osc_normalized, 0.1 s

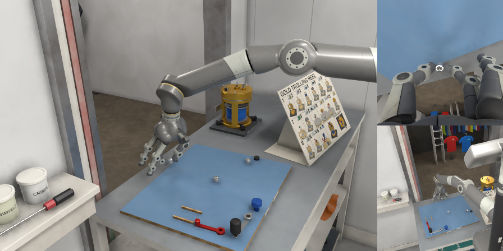R 827 229 864, 16 -7 -99, 42 91 0, 17, tips 0 -23 175, 30 95 176, 0 17 178, -30 98 176. Base. Camera 105 1147 1522, 52 -75 -41, -83 -55 -4

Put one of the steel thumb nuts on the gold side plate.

[-0.020, -0.047, 0.031, -0.001, 0.001, 0.021, 0.98, 0.000, 0.000, 0.000, 0.000, 0.000, 0.000, 0.000, 0.000, 0.000, 0.000, 0.000, 0.000, 0.000, 0.000, 0.000]
